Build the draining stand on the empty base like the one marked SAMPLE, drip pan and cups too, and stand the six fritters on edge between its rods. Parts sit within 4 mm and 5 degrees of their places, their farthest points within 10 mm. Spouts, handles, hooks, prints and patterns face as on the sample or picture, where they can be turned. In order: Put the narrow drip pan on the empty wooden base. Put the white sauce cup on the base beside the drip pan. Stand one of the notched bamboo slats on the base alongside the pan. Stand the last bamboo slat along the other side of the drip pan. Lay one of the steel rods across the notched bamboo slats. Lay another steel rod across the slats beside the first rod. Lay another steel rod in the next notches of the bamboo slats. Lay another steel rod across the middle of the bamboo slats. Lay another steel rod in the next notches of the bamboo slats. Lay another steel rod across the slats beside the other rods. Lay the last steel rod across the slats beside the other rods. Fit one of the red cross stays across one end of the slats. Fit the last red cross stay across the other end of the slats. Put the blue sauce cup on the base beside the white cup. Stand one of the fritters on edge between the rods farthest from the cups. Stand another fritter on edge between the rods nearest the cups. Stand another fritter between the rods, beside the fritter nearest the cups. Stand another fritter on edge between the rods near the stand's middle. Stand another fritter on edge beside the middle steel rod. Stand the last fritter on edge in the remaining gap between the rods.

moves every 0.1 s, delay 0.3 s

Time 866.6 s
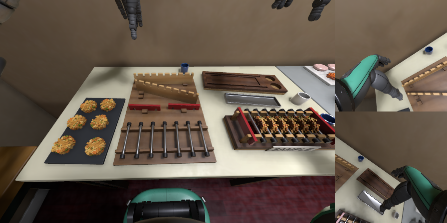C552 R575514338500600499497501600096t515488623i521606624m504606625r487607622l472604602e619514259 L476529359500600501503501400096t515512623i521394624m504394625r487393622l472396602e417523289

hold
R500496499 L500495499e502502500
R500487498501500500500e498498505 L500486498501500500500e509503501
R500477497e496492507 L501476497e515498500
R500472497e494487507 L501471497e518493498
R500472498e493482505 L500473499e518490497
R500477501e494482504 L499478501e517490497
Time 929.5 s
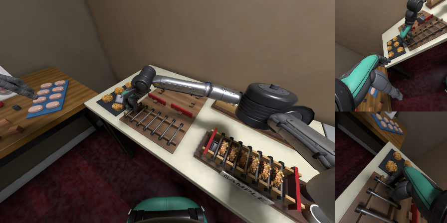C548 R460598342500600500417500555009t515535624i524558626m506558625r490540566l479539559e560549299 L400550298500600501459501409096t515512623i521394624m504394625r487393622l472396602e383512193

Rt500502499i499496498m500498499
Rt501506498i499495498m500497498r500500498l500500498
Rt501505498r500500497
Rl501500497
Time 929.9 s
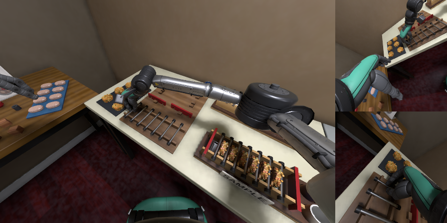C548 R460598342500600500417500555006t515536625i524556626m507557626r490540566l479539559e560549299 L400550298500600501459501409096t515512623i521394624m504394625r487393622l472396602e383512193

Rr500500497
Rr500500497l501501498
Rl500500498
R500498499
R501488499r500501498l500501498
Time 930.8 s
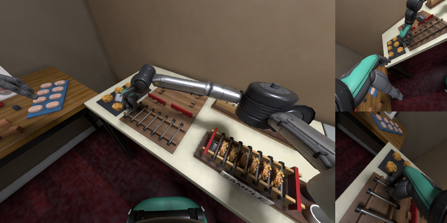C548 R460594342500600500417500555005t515536624i524555626m507556625r490541560l479541554e561547300 L400550298500600501459501409096t515512623i521394624m504394625r487393622l472396602e383512193

R556490506500501501500
R559493507
R559494506500501501500
R559493506
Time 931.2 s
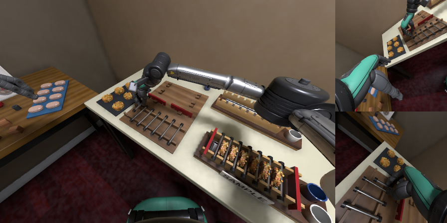C548 R474588343500600500417500555005t515536624i524555626m507556625r490541559l479541553e571545299 L400550298500600501459501409096t515512623i521394624m504394625r487393622l472396602e383512193

R555494505e542486479
R539495502500499500500e530458486
R525497502500501500500e517439491
R513498503e506452495
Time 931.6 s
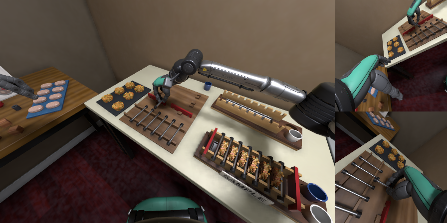C548 R500585346498600501418498557005t515536624i524555626m507556625r490541559l479541553e594543290 L400550298500600501459501409096t515512623i521394624m504394625r487393622l472396602e382512193

R507498503e500476498
R501500500500500500500e500492499
Re500498500
hold
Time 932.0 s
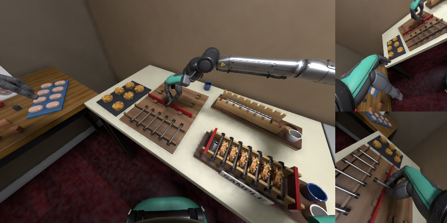C548 R507584347498600501418498557005t515536624i524555626m507556625r490541559l479541553e599527287 L400550298500600501459501409096t515512623i521394624m504394625r487393622l472396602e383512194

hold
R500499500
hold
hold
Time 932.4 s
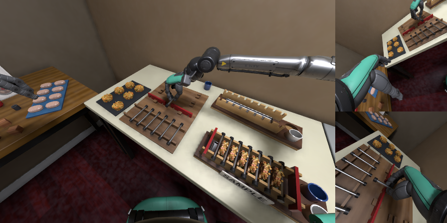C548 R507584346498600501418498557005t515536624i524555626m507556625r490541559l479541553e599524287 L400550298500600501459501409096t515512623i521394624m504394625r487393622l472396602e383512193

hold
R504494500502502502500
R509489500504505505500
R514482500506508509500
R518479500507509511500
R519477500507510512500
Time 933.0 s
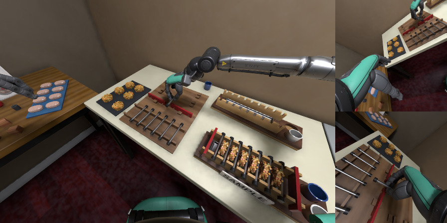C548 R508584346498600502419497558005t515536624i524555626m507556625r490541559l479541553e599525286 L400550298500600501459501409096t515512623i521394624m504394625r487393622l472396602e383512193

R519477500507510511500
R519477500508510511500
R519477500508510511500
R519478499508510512500
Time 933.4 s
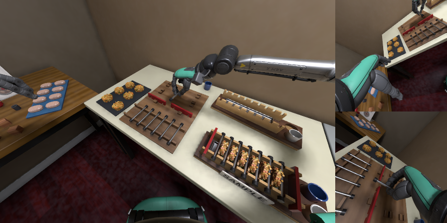C548 R515575347483598514429478567005t515536624i524555626m507556625r490541559l479541553e611525276 L400550298500600501459501409096t515512623i521394624m504394625r487393622l472396602e382512193

R518479499507509512500
R515482499506508509500
R511487500505506506500
R505493500503503504500
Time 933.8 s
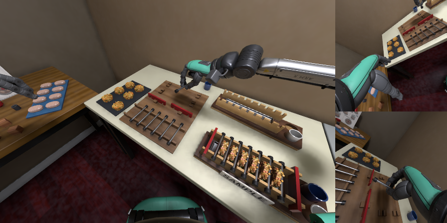C548 R521566348473593526442463572005t515536624i524555626m507556625r490541559l479541553e617527268 L400550298500600501459501409096t515512623i521394624m504394625r487393622l472396602e383512193

hold
hold
hold
hold
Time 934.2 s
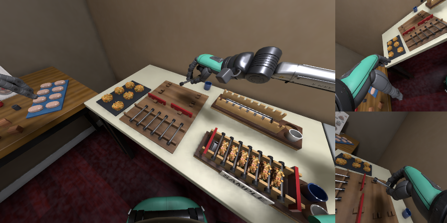C548 R525561348466587535453452574005t515536624i524555626m507556625r490541559l479541553e621529262 L400550298500600501459501409096t515512623i521394624m504394625r487393622l472396602e383512193

hold
R500500500
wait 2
R500500500498506502500
R500500500495513505500
R500500499491522509500
R500499500488530512500e494500512
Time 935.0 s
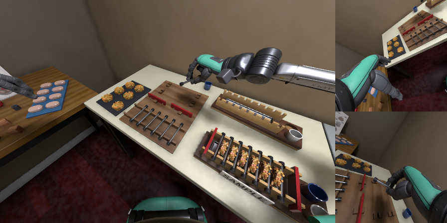C548 R525561348466587535453452574005t515536624i524555626m507556625r490541559l479541553e621529262 L400550298500600501459501409096t515512623i521394624m504394625r487393622l472396602e383512193

R499499500485539516500
R499498501482547519500
R499500500480551520500
R500499500479552520500e463493542
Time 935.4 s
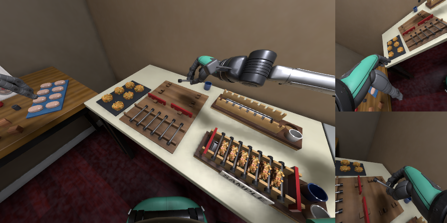C548 R525561348466587535487459590005t515536624i524555626m507556625r490541559l479541553e620531264 L400550298500600501459501409096t515512623i521394624m504394625r487393622l472396602e382512193

R500500500479552521500
R500500500479553521500
R500500499479553520500e460494530
R499500499478552520500e465481522
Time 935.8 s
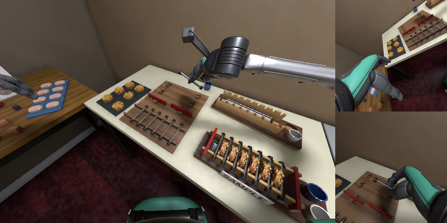C548 R525561348465587535557490582005t515536624i524555626m507556625r490541559l479541553e609529278 L400550298500600501459501409096t515512623i521394624m504394625r487393622l472396602e383512193

R499500500479551521500e470468514
R500500500479552521500e476463507
R500498500479552521500t502506498i499497499r500501500e481467503
R501498500479552521500e487483502
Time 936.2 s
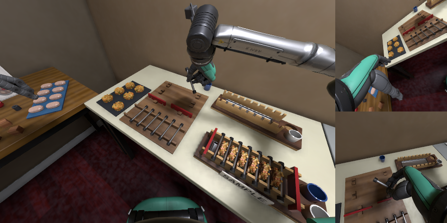C548 R525562348466587535594528522005t515536624i524555626m507556625r490541559l479541553e595526290 L400550298500600501459501409096t515512623i521394624m504394625r487393622l472396602e383512193

R501499499479552521500
R500499500480552522500
R501501500480551522500
R501500500480551522500
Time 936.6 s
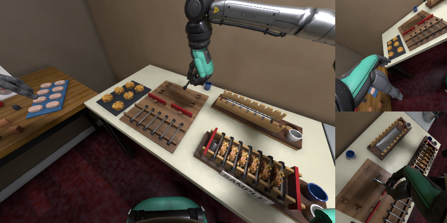C548 R525561348466587535563549440005t516536624i524555626m507556625r490542559l479541553e586515292 L400550298500600501459501409096t515512623i521394624m504394625r487393622l472396602e383512193

R501500499480551521500e520515493
R501500499480552521500
R501500500480552522500
R501499500480552522500
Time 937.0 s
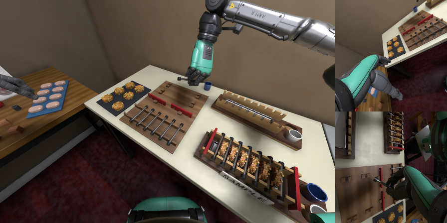C548 R525561348466587535493535407005t516536624i524555626m507556625r490542559l479541553e591521291 L400550298500600501459501409096t515512623i521394624m504394625r487393622l472396602e383512193

R501500499480551522500
R500500499481551522500
R500500499481550521500
R500500499482548520500
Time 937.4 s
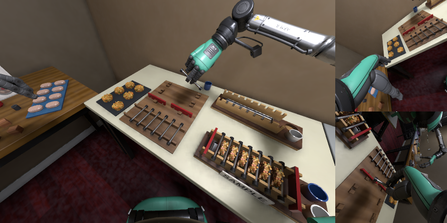C548 R525561348467588535432504426005t516536624i524555626m507556625r490542559l479541553e600526286 L400550298500600501459501409096t515512623i521394624m504394625r487393622l472396602e383512193

R500500498484542518500
R500499498487536515500
R499499499491527511500
R499499499494519508500
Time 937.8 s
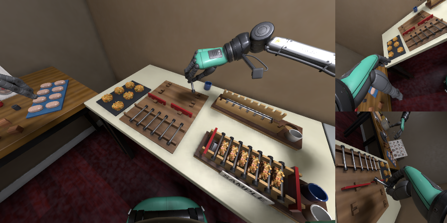C548 R525561348466588534406466495005t516536624i524555626m507556625r490542559l479541553e616531271 L400550298500600501459501409096t515512623i521394624m504394625r487393622l472396602e382512193

R499500499497510505500
hold
hold
hold
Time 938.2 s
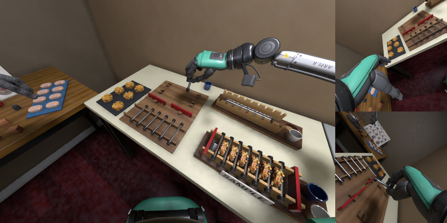C548 R525561348466587535413456525005t516536624i524555626m507556625r490542559l479541553e619530266 L400550298500600501459501409096t515512623i521394624m504394625r487393622l472396602e383512193

R511503501498502498500t500506499
R523507503495504496500
R538513505492507494500
R547516506490508493500
R553519507489510492500
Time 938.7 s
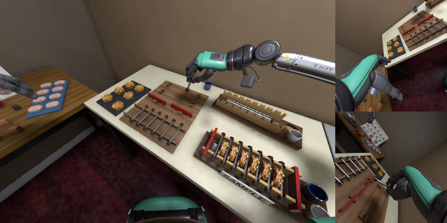C548 R528562348468588534414457528005t515536624i524555626m507556625r490542559l479541553e620530263 L400550298500600501459501409096t515512623i521394624m504394625r487393622l472396602e383512193

R554518507489510492500
R554519507488511492500e504497491
R554519507488511493500e502497495
R554519508488511494500
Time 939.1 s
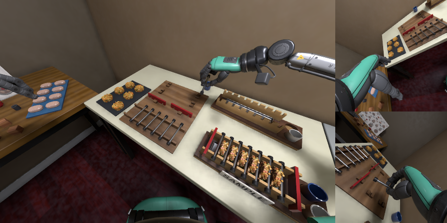C548 R547569350480595525415470543005t515536624i524555626m507556625r490542559l479541553e623530259 L400550298500600501459501409096t515512623i521394624m504394625r487393622l472396602e382512193

R551520507488510494500
R537519506491508495500
R522517503494505497500
R509511501
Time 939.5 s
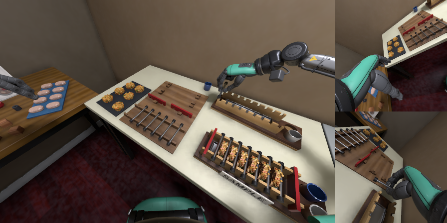C548 R569578353491599511420486559005t515536624i524555626m507556625r490542559l479541553e623531258 L400550298500600501459501409096t515512623i521394624m504394625r487393622l472396602e382512194

R503504500
hold
hold
hold
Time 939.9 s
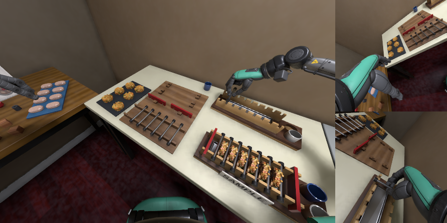C548 R577583354495600504424493565005t515536624i524555626m507556625r490542559l479541553e623531258 L400550298500600501459501409096t515512623i521394624m504394625r487393622l472396602e382512193

hold
R501504500500501500500
R502509501499502501500
R502513500499503501500
R501512501499502501500
R500511500
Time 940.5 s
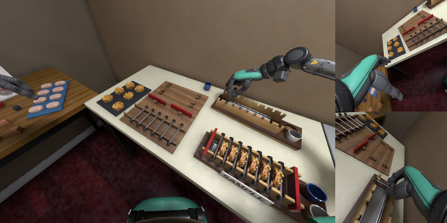C548 R577584354495600504424493565005t515536624i524555626m507556625r490542559l479541553e623531258 L400550298500600501459501409096t515512623i521394624m504394625r487393622l472396602e382512194

R500509500
hold
R500502500
hold
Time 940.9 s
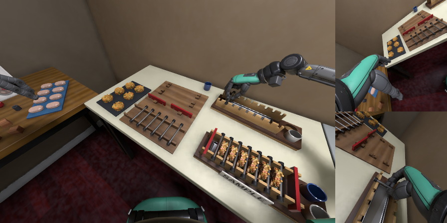C548 R578589354494600503426494567005t515536624i524555626m507556625r490542559l479541553e623532259 L400550298500600501459501409096t515512623i521394624m504394625r487393622l472396602e382512194

hold
hold
Rt501503499i500499500m500499500
R500498499t500501500i500501500m500499500
Rt500499500m500501500
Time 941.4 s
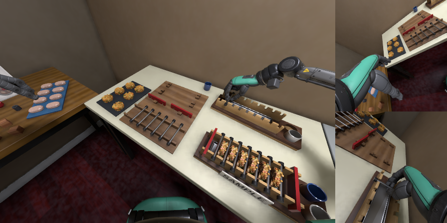C548 R578590354494600503426493567005t515536624i524555626m507556625r490542559l479541553e623533259 L400550298500600501459501409096t515512623i521394624m504394625r487393622l472396602e382512194

R500498500t500498500i500501500m500502500
Rt500497500i500502500m500503500
Rt500497500i500503500m500503500
Rt500496500i500507500m500505500r500500502l500500502
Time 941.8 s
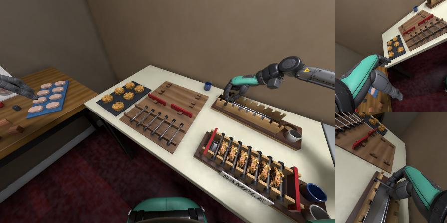C548 R578590354494600503426493567008t515535625i524557626m507557626r490542559l479541553e623533259 L400550298500600501459501409096t515512623i521394624m504394625r487393622l472396602e382512194

Rt500498500r500500503l500498503
Ri500503500r499500503
Rl500499504
R500494500i500500499r500500502l500500502
